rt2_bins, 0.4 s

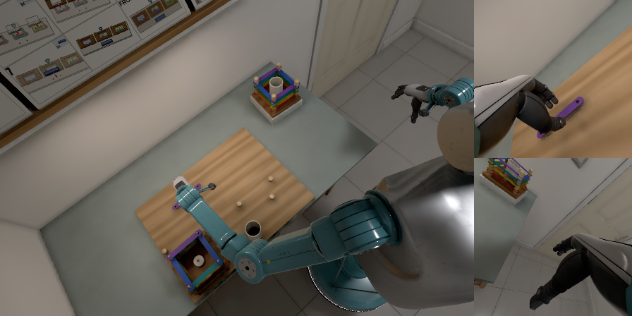R 414 -228 169, 0 0 -100, 100 0 0, 96, tips 15 -12 123, 21 106 124, 4 106 125. L 436 639 57, 4 2 -100, -91 -42 -4, 32, tips 15 -24 124, 21 -70 125, 4 -71 126. Base. Camera -4 452 1070, 45 -4 -89, -31 -94 -12

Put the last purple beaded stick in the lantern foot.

0 128 128 128 128 128 128 0 128 128 128 128 128 128 128 128 128 133 127 122 128 128 129 170 128 128 128 128 128 128 128 128 128 128 128 128
